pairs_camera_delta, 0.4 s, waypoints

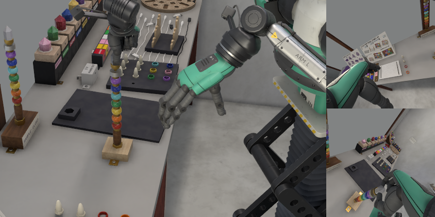R -119 -122 1367, -4 83 55, -4 -55 83, 7, tips 18 31 107, 18 61 108, 7 45 63, -10 43 56, -22 42 51. L 59 9 1043, -3 84 55, 97 -10 21, 96, tips 15 12 123, 21 -106 124, 4 -106 125, -13 -107 122, -28 -104 102. Base. Camera 1751, 4 -84 -55

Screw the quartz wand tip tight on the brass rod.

R: position x=+0 y=+0 z=+1 rotation rx=+0.3 ry=-7.1 rz=-4.7 grip=+4 thumb thumb_x=+0 thumb_y=-3 thumb_z=+0 index index_x=+0 index_y=+3 index_z=+0 middle middle_x=+0 middle_y=-1 middle_z=+0 ring ring_x=+0 ring_y=+0 ring_z=+0 little little_x=+0 little_y=+0 little_z=+0 | L: position x=+0 y=+0 z=+0 | base forward=+0 left=+0 turn_left=+0.0
